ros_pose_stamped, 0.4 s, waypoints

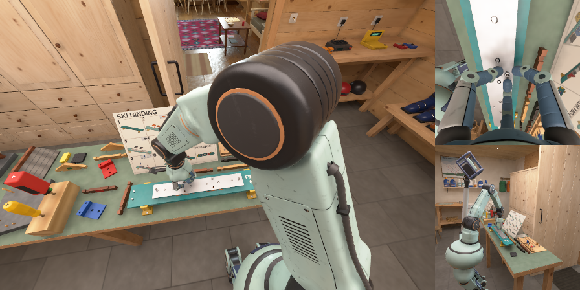R 340 297 83, -1 0 -100, 87 -49 -1, 19, tips 0 -17 146, 15 9 147, -15 8 147. Base. Head -9 52. Camera 47 199 678, 61 -9 -78, -15 -99 0
pose: {position: {x: 0.3396, y: 0.2969, z: 0.0834}, orientation: {x: -0.863, y: -0.506, z: 0.003, w: 0.002}}
gripper: {position: 0.0190}
thumb: {thumb_x: 0.0000, thumb_y: -0.0174, thumb_z: 0.1463}
index: {index_x: 0.0155, index_y: 0.0087, index_z: 0.1469}
middle: {middle_x: -0.0151, middle_y: 0.0085, middle_z: 0.1468}
base: {forward: 0.0000, left: 0.0000, turn_left: 0.000}
head: {pan: -0.150, tilt: 0.901}

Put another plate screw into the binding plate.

pose: {position: {x: 0.3428, y: 0.2921, z: 0.1023}, orientation: {x: -0.863, y: -0.506, z: 0.003, w: 0.002}}
gripper: {position: 0.0194}
thumb: {thumb_x: 0.0000, thumb_y: -0.0166, thumb_z: 0.1461}
index: {index_x: 0.0155, index_y: 0.0085, index_z: 0.1468}
middle: {middle_x: -0.0152, middle_y: 0.0086, middle_z: 0.1468}
base: {forward: 0.0002, left: 0.0001, turn_left: 0.000}
